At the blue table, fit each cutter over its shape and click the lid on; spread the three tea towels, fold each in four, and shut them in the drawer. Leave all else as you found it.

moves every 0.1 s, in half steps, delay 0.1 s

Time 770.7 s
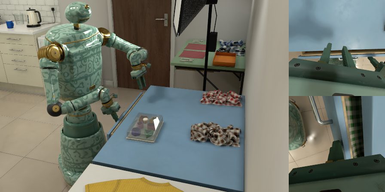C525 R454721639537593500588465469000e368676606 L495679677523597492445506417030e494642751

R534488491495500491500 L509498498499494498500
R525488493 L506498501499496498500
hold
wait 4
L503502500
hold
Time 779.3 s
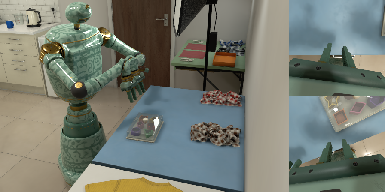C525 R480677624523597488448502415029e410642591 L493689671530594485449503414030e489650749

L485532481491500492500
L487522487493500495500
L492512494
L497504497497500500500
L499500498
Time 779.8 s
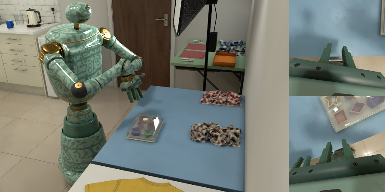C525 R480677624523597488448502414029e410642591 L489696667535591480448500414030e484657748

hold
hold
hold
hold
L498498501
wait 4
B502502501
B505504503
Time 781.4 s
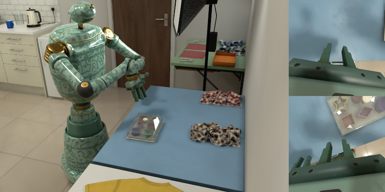C525 R489677627523597489450502413029e418642592 L497695671535591479450500413030e489657751

B518516510
B520517511
B522518512
B524520512
B525521512
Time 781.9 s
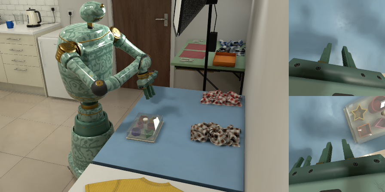C525 R506677634523597490454502411029e436642596 L512695678536591481454500411030e501657758

B525521513
B525522514
B526522514
B526522514
B526522514
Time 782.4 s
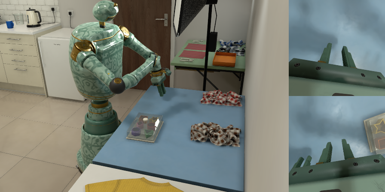C525 R528677644524597491458502409029e459642602 L532695688537591483458500409030e516657767

B526522513
B525521513
B524520513
B523519512
B522518511
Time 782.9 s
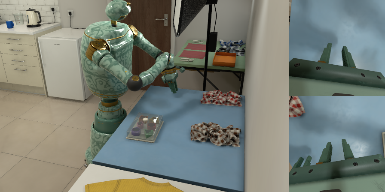C525 R548677655524597492463502407029e482642610 L550695699538591485463500407030e531657777

B520517510
B518515509
B516514509
B514512508
B511510506
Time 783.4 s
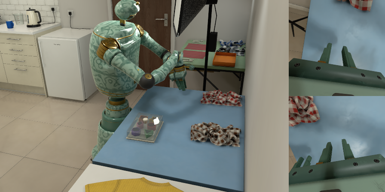C525 R563677663524597493466502406029e499642616 L563695707538591486467500406030e541657785

B509507505
B507505503
B504503502
hold
hold
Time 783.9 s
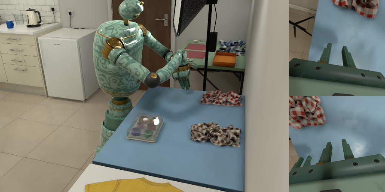C525 R568677666525597493467502405029e507642619 L568696710538591487468500405030e546657789

hold
hold
hold
hold
R503500501 L504498500500502500500
R508504503 L515500499501502502500
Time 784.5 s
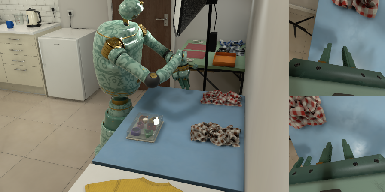C525 R568677666525597493468502405029e507642619 L568695711538591487468500405030e546657789

R514508506499500498500 L530500498502504504500
R522512507 L541498497502508504500
R529516508499500498500 L552498496502512504500
R532516511498500496500 L558498495503512505500
R533518512 L560500494504512507500
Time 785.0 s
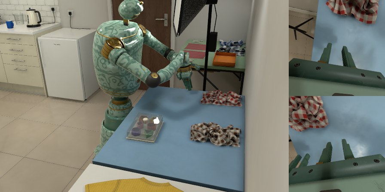C525 R573680668525596493468501405029e508643623 L577695710535593486462500407030e548654788

R533518512498500496500 L560498494503512505500
R532516511 L560498494503512505500
R532516511498500496500 L561502496503510505500
R534516510 L562506493503512505500
R532516511498500496500 L559508492503512505500
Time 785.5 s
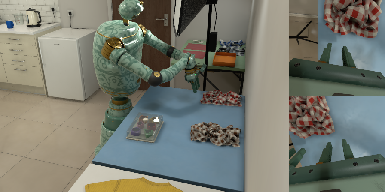C525 R583685671527596491467501405029e512644631 L594696708527595485452500412030e553650783

R528514511 L548510493504510503500
R520510508 L536508495504508503500
R513506504499500498500 L523506497501506502500
R508504503 L514502497500504500500
L506500499
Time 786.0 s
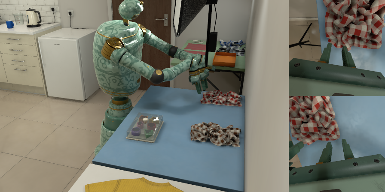C525 R590689673529595490467500405029e515643637 L606699707522597485444500417030e555647775

hold
hold
L498500501501500502497
hold
L498500501504502503500
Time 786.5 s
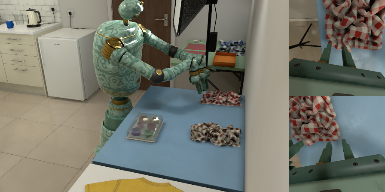C525 R590689673529595490467500405029e515643637 L607699707521597486444500417030e556647774

L496502502504502504500
L496504502505504506500
L496506502505504509497
L496506502505504509500
L496504502505504506500
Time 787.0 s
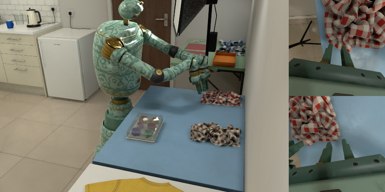C525 R590689673529595490467500405029e515643637 L607700707516598489442500419024e556646771

L496504502505504506500
L496506502506504508500
L498508501506504508500
L500510500505502506500
L499510498505502506500
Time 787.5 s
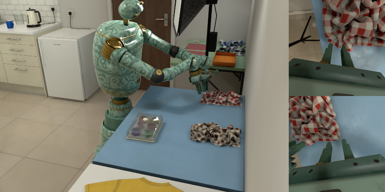C525 R590689673529595490467500405029e515643637 L606702707508599493439500421024e557644767

L500510500504502504500
L500506500504502503500
L500504500
hold
hold
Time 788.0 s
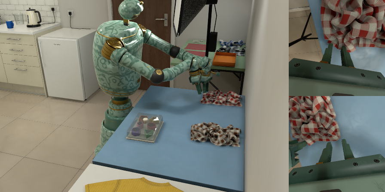C525 R590689673529595490467500405029e515643637 L607705707504600497437500422024e557644763

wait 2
L500502500501500502500
L499506498502500504500
L501508497502500504500
L502508499502502504500
L500506500
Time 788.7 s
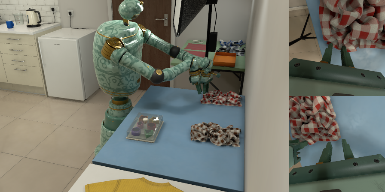C525 R590689673529595490467500405029e515643637 L607706707502600498437500422024e557643760

L499504498501500502500
L500504500
hold
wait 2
L500502500
hold
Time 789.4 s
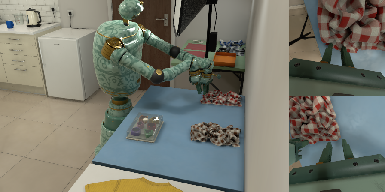C525 R590689673529595490467500405029e515643637 L607707707500600499437499423024e556643758

L498504501502500499497
L498504501502500499495
hold
L499506503500500500496
hold
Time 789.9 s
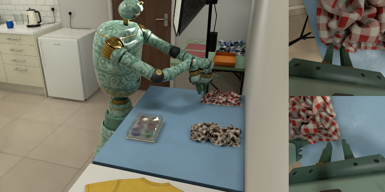C525 R590689673529595490467500405029e515643637 L607707706501600499437500423019e556643758

L499506503501500502497
hold
L499504503502500499497
hold
L499506503502500499497
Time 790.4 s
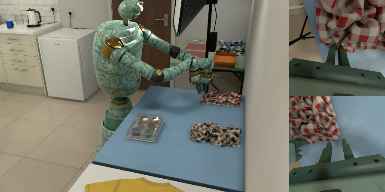C525 R590689673529595490467500405029e515643637 L607707706500600498436499423010e556643758

hold
hold
hold
hold
hold
hold
L499504503
hold
L499506503
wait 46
L499504503
hold
hold
L499502503
hold
L501502502500498500495
hold
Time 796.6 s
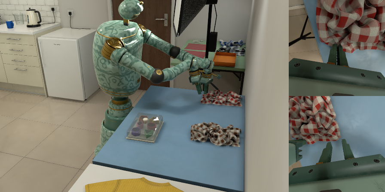C525 R590689673529595490467500405029e515643637 L607707706501600499437500423004e556643758

hold
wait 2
L499498503
L497494504498500496500
L496484504496498493500
L495474507493498490500
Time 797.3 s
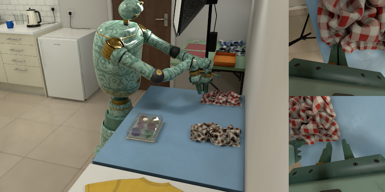C525 R590689673529595490467500405029e515643637 L607707707503600498437500422002e556643760

L494470510492496488500
L495470512492496488500
L497472515491494487500
L496478518491492487500
L497482520492492488500
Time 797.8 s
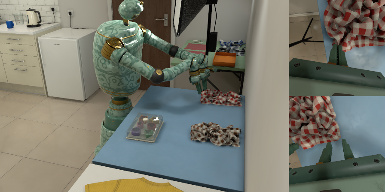C525 R590689673529595490467500405029e515643637 L606699710515598491441501419002e556645773

L497484521492494488500
L497484521491494487500
L497484521491492487500
L497484521491492487500
L497484521491492487500
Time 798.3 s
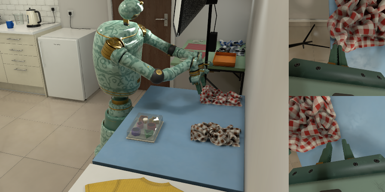C525 R590689673529595490467500405029e515643637 L605695716528595484447501415002e554647785

L496484522491492487500
L496484522492492488500
L496486522494492488500
L496488522494490488500
L497488524494488488500
